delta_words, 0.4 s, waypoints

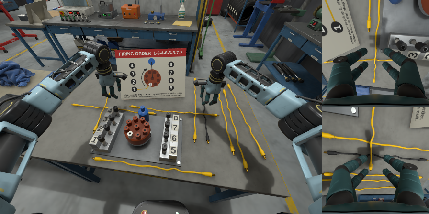R 238 465 458, 0 100 8, 2 -8 100, 34, tips 19 -25 131, 19 25 131, -19 25 131, -19 -25 131. L -241 433 475, -3 100 10, -10 9 -99, 34, tips 19 25 131, 19 -25 131, -19 -25 131, -19 25 131. Base. Head 0 49. Camera 590, 0 75 66, 100 0 0

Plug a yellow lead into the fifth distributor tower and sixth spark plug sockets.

R near 1 tipaway 0 close 1t500500500i500500500m500500500r500500500 L up 1 near 1 tipaway 0 open 1t500500500i500500500m500500500r500501500 B518513431 E497501
